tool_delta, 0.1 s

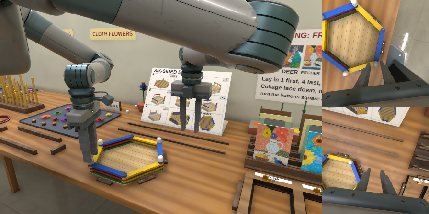R 99 319 695, 0 100 0, 92 0 -38, 36. L -234 371 609, 0 100 0, -13 0 -99, 36. Base. Camera 440, 0 32 95, 100 1 0

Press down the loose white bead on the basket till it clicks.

R500500499 L500460465500501500505 B500500500
